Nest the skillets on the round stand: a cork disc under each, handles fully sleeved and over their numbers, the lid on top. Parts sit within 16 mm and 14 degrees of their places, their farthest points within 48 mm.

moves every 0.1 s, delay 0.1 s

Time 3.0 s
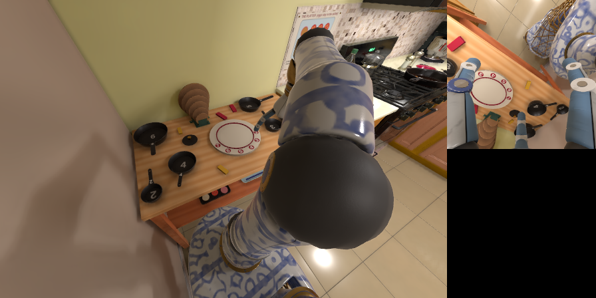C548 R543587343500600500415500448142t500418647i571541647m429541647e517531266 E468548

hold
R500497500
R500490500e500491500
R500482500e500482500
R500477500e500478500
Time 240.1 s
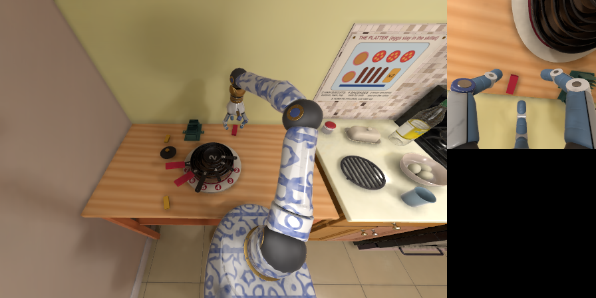C552 R509639404497600502407496537074t500455647i539523646m461523646e548567330 E500552

R505536534506492498500
R504539533506493498500
R505539531506493498500
R504533526505494498500
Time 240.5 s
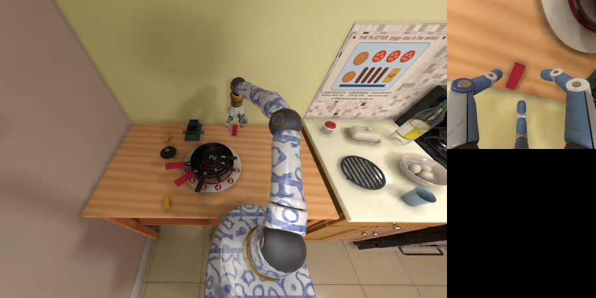C552 R511654419499600509404496526074t500455647i539523646m461523646e544581338 E500552

R503523519504495499500
R502512510
R500504504
R499500502
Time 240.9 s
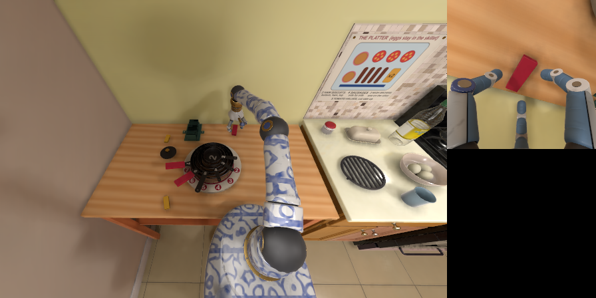C552 R513665427500599513402497519074t500455647i539523646m461523646e540592342 E500552

hold
hold
hold
R499504500500499500500t500506500i495497500m505497500
R497509499t500512500i490494500m509494500
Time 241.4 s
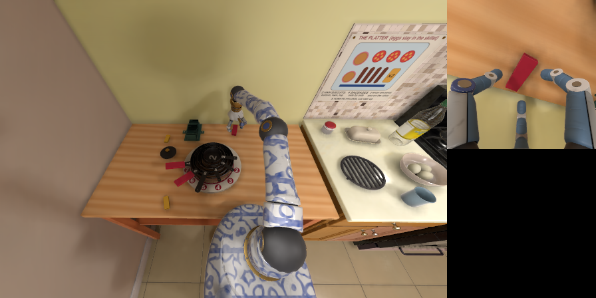C552 R513665427499599514402497519074t500455647i539523646m461523646e540592342 E500552

R496513498499499499500t500513500i490494500m510494500
R497515498t500513499i490494500m510494500
R498513500t500513500i490494500m510494500
R500508500t500513500i490494500m510494500
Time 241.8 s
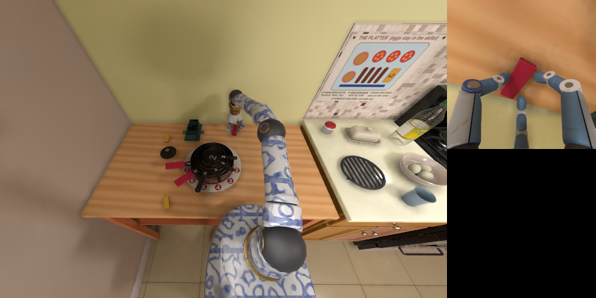C552 R511671427500599512402498518046t500471647i528516647m472516647e539594343 E500552

R500504500t500498500i496497500m510494500
R499504500t500505498i496496498m504497498
Rt500511495i490492495m510493495
Rt500519493i483489492m515490492
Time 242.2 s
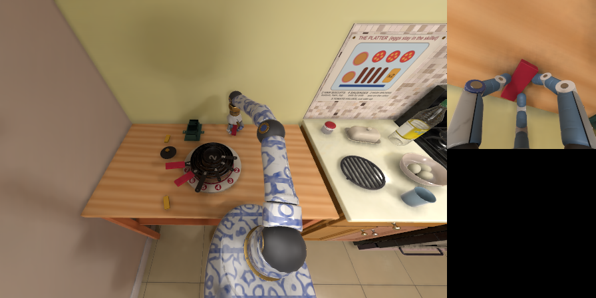C552 R511672427500599513402498518039t500472647i523514647m477513647e538595343 E500552

Rt500519492i483488491m517489491
Ri486488492
Rt500517493i489487493m513487492
Ri491487494m511487493
hold
Ri491486494m510486494
hold
Ri492486494m509485494
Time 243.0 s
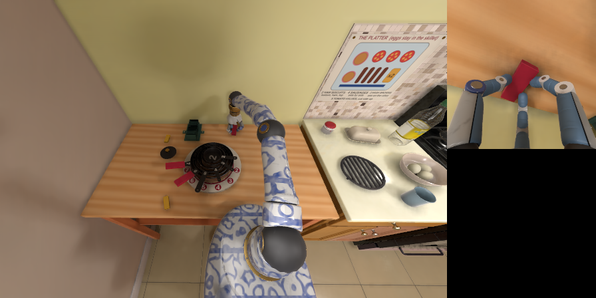C552 R511672427500599513402498518033t500473647i518514645m481514645e538595343 E500552

R499501499
R499496499
R500488500
R500473500i486489492m514490492
R500461499499500501500i488493494m512493494
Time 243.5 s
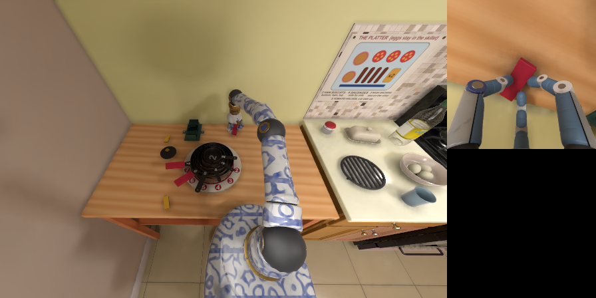C552 R511669427500599513402498518026t500475646i517510644m483510644e538594343 E500552

R500452499t500516494
R500447499498500500500t500515494
R498451494498501500500
R495457488498501501500e499483494
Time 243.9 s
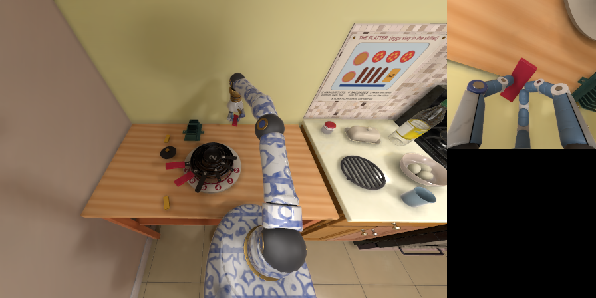C552 R511648426500599511402498518017t500476646i508510641m491510641e535588341 E500552

R493465479498501501500e511475491
R490475471498500500500
R486485462498500500500
R483493455
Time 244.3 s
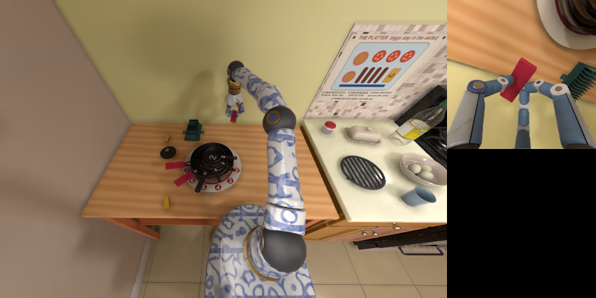C552 R507634416499600509402498519017t500476646i507510640m492510641e539577336 E500552

R482498450497501501500
R481501447
R480501447497500501500
R480501447497501501500e505476477
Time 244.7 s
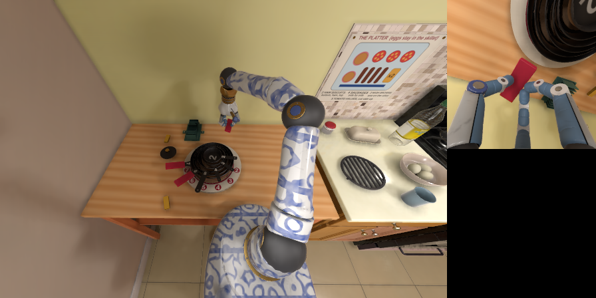C552 R499633394499600507402497520017t500476646i507510640m492510641e546560325 E500552

R480501448497501501500e503479478
R480501448497500501500
R480501448497500501500
R480501447497501501500
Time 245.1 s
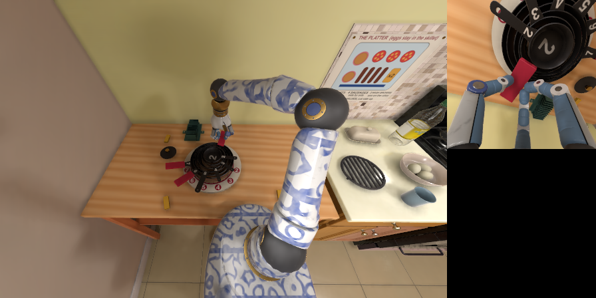C552 R490633372498600504402497521016t500476646i507510640m492510641e547549314 E500552

R480501447497501501500
R480501448497500500500e494485478
R480501448497500500500
R480501448497501501500
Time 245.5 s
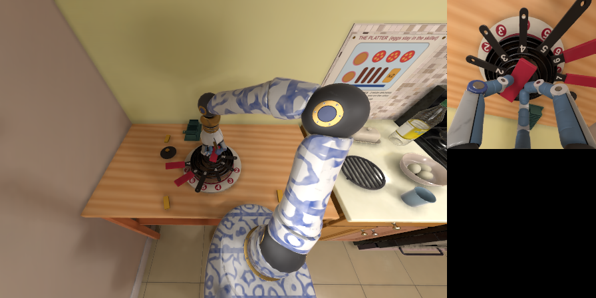C552 R482634349498600501402498521016t500476646i507510640m492510641e544541303 E500552

R480500447497501501500
R480500448497501501500
R480501448497501501500
R480501448497500501500e490492478
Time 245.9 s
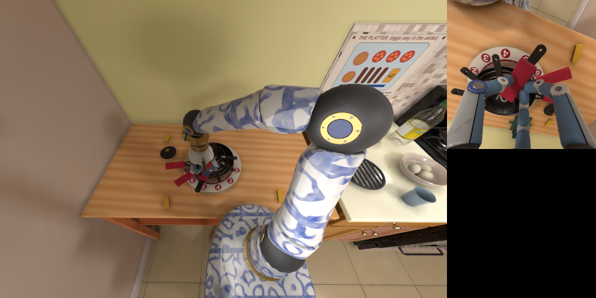C552 R474634326497600498403498523016t500476646i507510640m492510641e538535291 E500552

R480500448497500501500e491494479
R481501449497501501500e490494480
R482506453497501501500e489496486
R484512461497500502500
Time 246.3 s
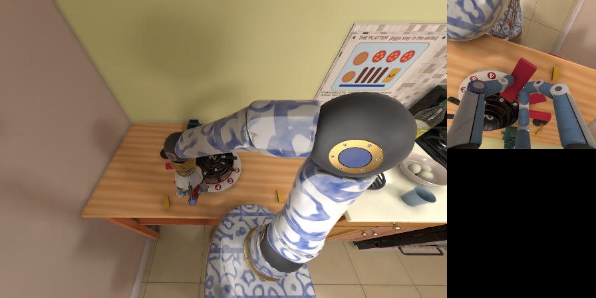C552 R465635304497600496403498524016t500476646i507510640m492510641e533532280 E500552

R490520478
R496524492498500501500
R498517499
R499507500
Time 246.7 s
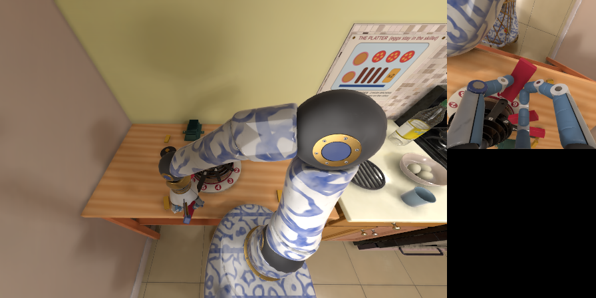C552 R462644295496600493403498524016t500476646i507510640m492510641e529532283 E500552

hold
hold
hold
hold
R499499502498500498500
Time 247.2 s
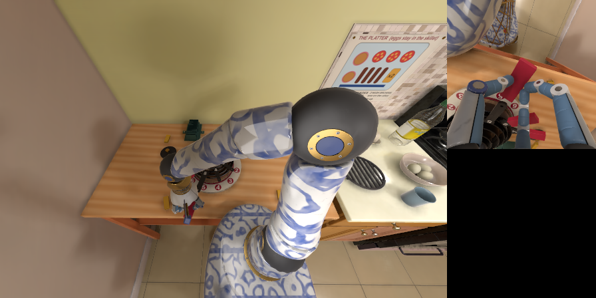C552 R462644295496600493403498524016t500476646i507510640m493510641e528533285 E500552

R498499505497500494500
R497500508495500489500
R497500510494500486500
R498500511495500488500
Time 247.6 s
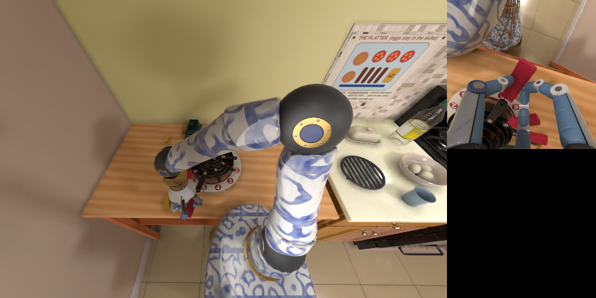C552 R461644297505599488403508524016t500476646i507510640m493510641e525536293 E500552

R499500510496500491500
R501501509
R503502509
R503501508
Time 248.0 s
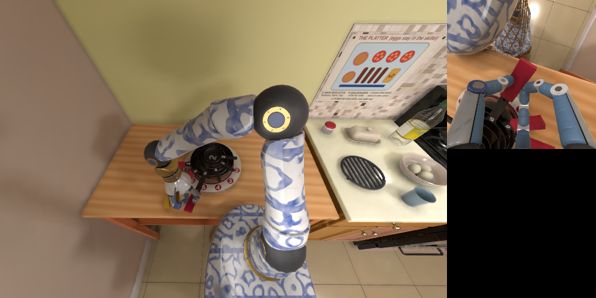C552 R462644301518597482405522523016t500476646i507510640m493510641e520542303 E500552

R502501506
R500501504
R500500502
hold
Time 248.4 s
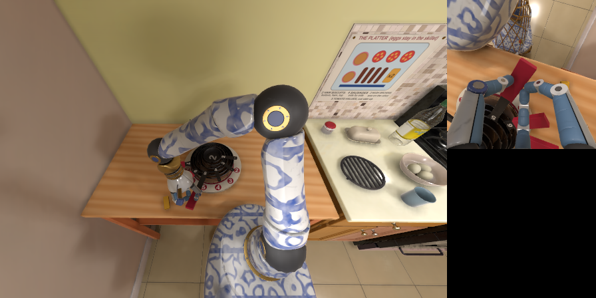C552 R462645304518597482405522523016t500476646i507510640m492510641e521542304 E500552

hold
R501501505
R503502510
R505503517
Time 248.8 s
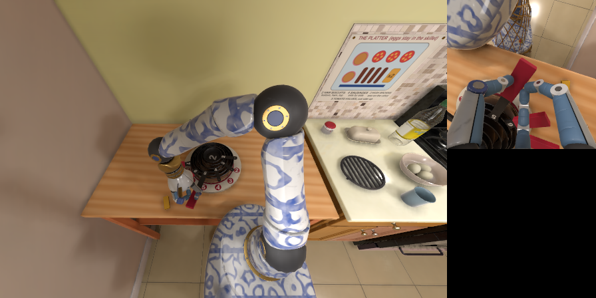C552 R463645305518597482405522523016t500476646i507510640m493510641e521543305 E500552

R507504523
R507505525
R507505524
R507505522
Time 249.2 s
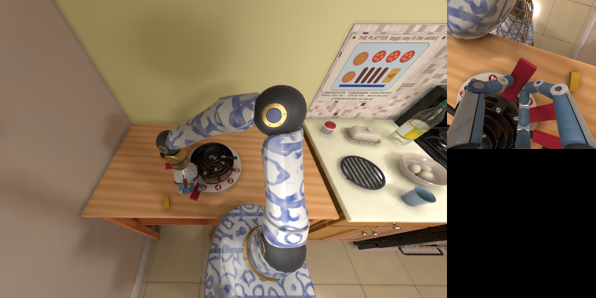C552 R465647315518597482405522523016t500476646i507510640m493510641e522545308 E500552

R505504519
R504502513
R502501507
R501500503
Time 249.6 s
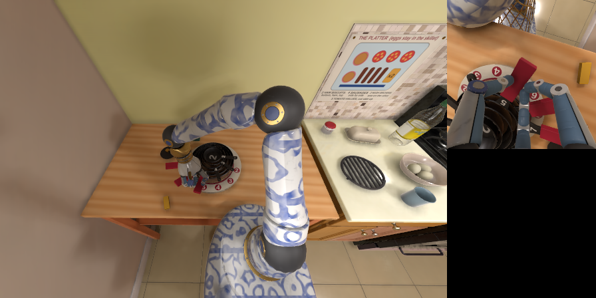C552 R467649321518597482405522523016t500476646i507510640m493510641e523547311 E500552

R501500503
hold
hold
hold
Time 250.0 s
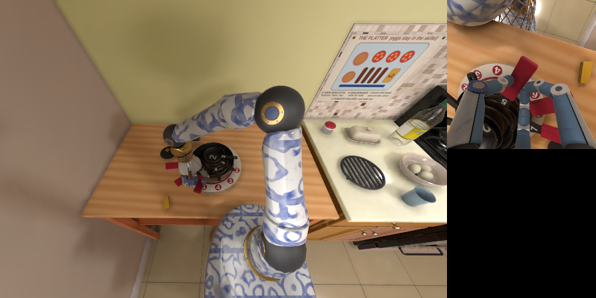C552 R467649322518597482405522523016t500476646i508510640m494510640e523547311 E500552

hold
Ri498495498m500494498
Rt500509496i503498501m495497501
Rt500498499i513504504m485502504
Rt500490501i520508506m478506506
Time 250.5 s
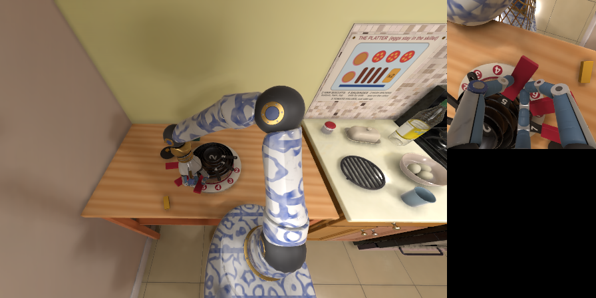C552 R467649322518597482405522523018t500477646i508511641m492511641e523547311 E500552

Rt500488501i520508505m479508505
Ri513504503m487506503
Rt500497500m495502501
Ri502499500
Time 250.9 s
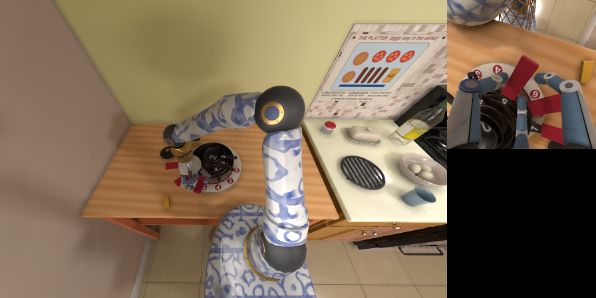C552 R467649322518597482405522523052t500465647i529518647m471518647e523547311 E500552

R500498500
R500492500e503499499
R500485499e504497496
R501481499
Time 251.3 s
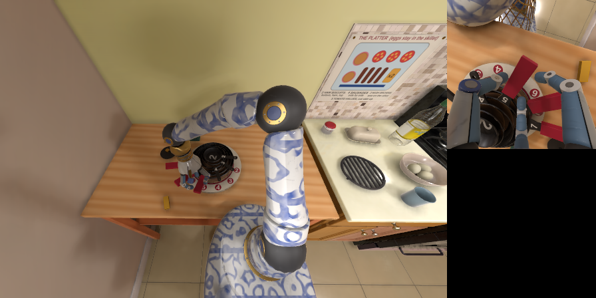C552 R467646322518597482405522523053t500466647i530517647m470517647e524546311 E500552

R500481500
R500488500
hold
R500499500
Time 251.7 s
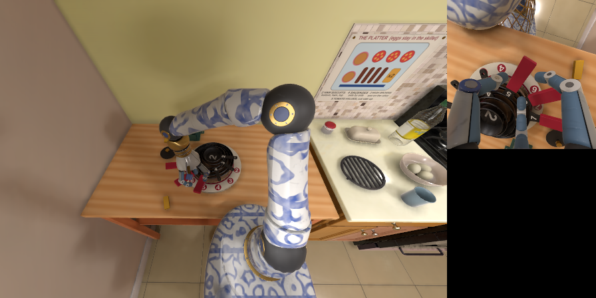C552 R467640322518597482405522523053t500466647i530517647m470517647e526544308 E500552

hold
R499499500t500497500i502502500m498501500
R494494498501503500500t500494500i505503500m495503500
R487489496503506500500
R484486495503507501500t500497500
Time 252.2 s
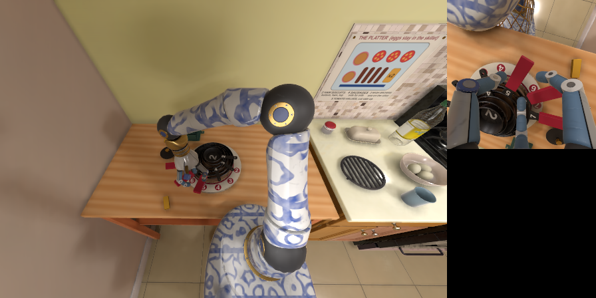C552 R465638321518597483406522526059t500462647i532519647m467519647e525544307 E500552

R484486495503509501500
R490491497504517498500
R497497499505526496500
R500500500505535495500
